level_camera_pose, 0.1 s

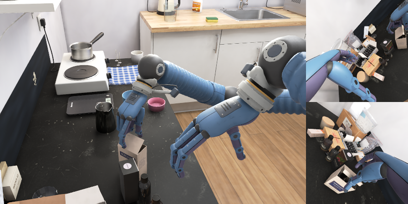R -61 526 637, -7 99 -9, -57 -11 -81, 42, tips 15 1 143, 15 82 142, 6 34 79, -9 31 70. L 121 372 385, 0 100 0, 98 0 20, 116, tips 15 27 139, 23 -111 142, 6 -111 142, -11 -111 137. Camera 1455, 0 52 85, 100 -1 0
R485631409493599491443489419042t500500500i500500500m500500500r500500500 L530593346500600500598500520116t500500500i500500500m500500500r500500500

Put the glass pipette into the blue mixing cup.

R485631409485597478444474421042t500501500m500500502r500501500
